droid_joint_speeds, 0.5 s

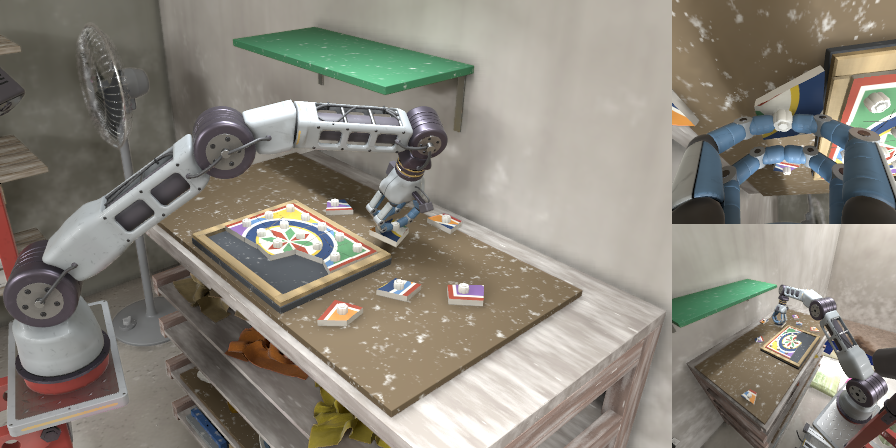R joints 11 49 49 20 91 158, 1011 -51 70, -7 36 -93, -99 -17 1, 14, tips 18 -15 131, 18 15 130, -18 6 130, -18 -6 130. Torso joints 255. Base. Camera 404 -1126 712, 36 81 -47, 91 -41 0

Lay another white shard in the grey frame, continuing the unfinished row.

[-0.04, -0.38, 0.56, -0.29, 0.16, -1.19, 1.00, 0.000, 0.000, 0.000, 0.000, 0.000, 0.000, 0.000, 0.000, 0.000, 0.000, 0.000, 0.000, 0.000, 0.000, 0.000, 0.000]
